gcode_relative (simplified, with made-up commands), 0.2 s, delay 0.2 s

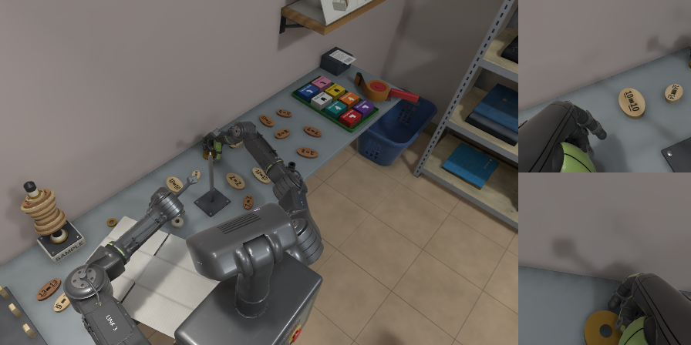R 611 -500 3, 14 40 -91, 94 -34 -1, 35, tips 16 12 111, 15 82 112, 6 43 74, -10 41 66, -22 39 59. L 498 -218 58, -3 -37 -93, -100 9 0, 36, tips 15 -11 124, 15 -82 126, 7 -43 74, -10 -40 66, -21 -39 60. Base. Camera -159 279 1123, 37 -56 -74, -79 -61 6

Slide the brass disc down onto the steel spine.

T1 G91 G1 X-0.2 Y0.0 Z-0.7 A0.0 B0.0 C0.0 S29.5
T1 M100 (thumb) 0.7 4.4 -4.3
T1 M100 (index) 1.1 -4.2 -4.6
T2 G91 G1 X0.0 Y0.0 Z0.0 A0.0 B0.0 C0.0 S36.2
